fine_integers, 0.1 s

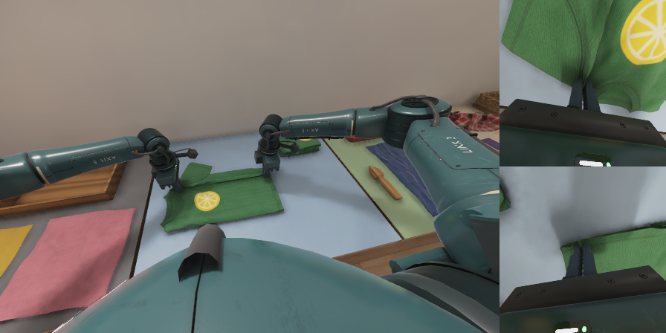R 492 -162 15, 1 2 -100, -100 0 -1, 4. L 494 161 14, 1 0 -100, -100 -1 -1, 5. Base. Head -12 48. Camera 105 -16 507, 65 -14 -74, -21 -98 0
49173,-16155,1455,-22114,22093,91,413,49406,16086,1434,-22271,22094,-58,454,0,0,0,-2105,8387

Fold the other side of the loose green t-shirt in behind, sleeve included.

48870,-16183,1055,-22199,22179,133,491,49117,16142,1034,-22258,22088,47,545,-8,12,0,-2109,8385
